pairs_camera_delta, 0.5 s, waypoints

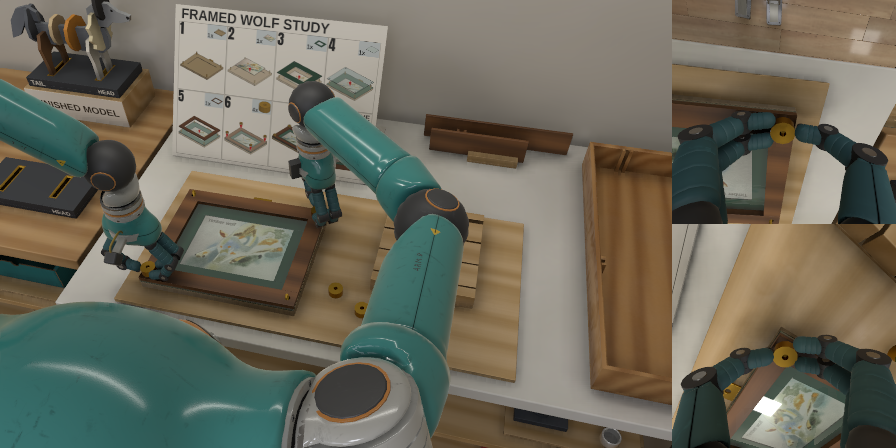R -30 -21 1114, 3 69 72, 37 66 -65, 19, tips 0 -19 130, 12 17 130, -12 18 131. L -315 79 1028, 1 69 73, -98 -12 13, 19, tips 0 19 129, 12 -16 131, -12 -18 130. Base. Camera 1636, -2 -69 -73

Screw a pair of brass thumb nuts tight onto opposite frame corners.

R: position x=+1 y=+0 z=+0 rotation rx=+0.0 ry=-0.4 rz=-0.4 grip=-18 thumb thumb_x=+0 thumb_y=+5 thumb_z=-2 index index_x=+0 index_y=-4 index_z=-1 middle middle_x=+0 middle_y=-5 middle_z=-2 | L: rotation rx=+0.0 ry=-0.4 rz=-0.4 grip=-18 thumb thumb_x=+0 thumb_y=-6 thumb_z=-3 index index_x=+0 index_y=+6 index_z=-3 middle middle_x=+0 middle_y=+6 middle_z=-2 | base forward=+0 left=+0 turn_left=+0.0
